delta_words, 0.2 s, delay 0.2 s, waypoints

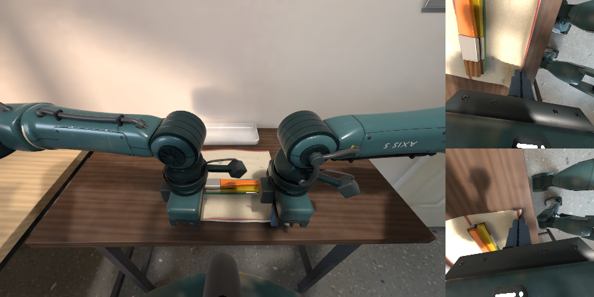R 111 364 196, 0 100 -1, -1 -1 -100, 2. L -59 363 199, -1 100 2, -3 2 -100, 2. Base. Head 0 41. Camera 389, 0 66 75, 100 0 0

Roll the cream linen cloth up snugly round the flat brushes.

R right 5 up 55 away 52 tipaway 0 close 2 L right 4 up 58 away 54 tipaway 0 close 2 B500500500 E500500
